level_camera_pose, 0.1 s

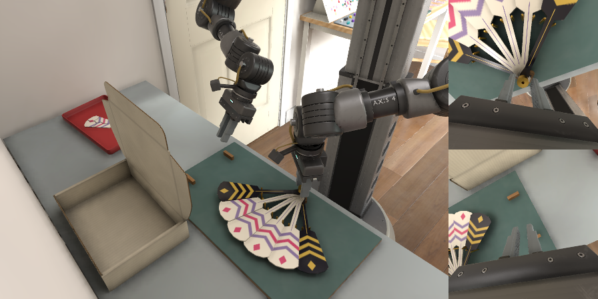R -34 588 763, -45 86 -22, -44 0 90, 16. L 169 645 606, 0 100 0, -10 0 100, 31. Base. Camera 705, -3 64 77, 100 5 0
R492647441455586478456500590016 L542661401500600500490500600031 B500500500

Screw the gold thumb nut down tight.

L542662401500600500442500581031
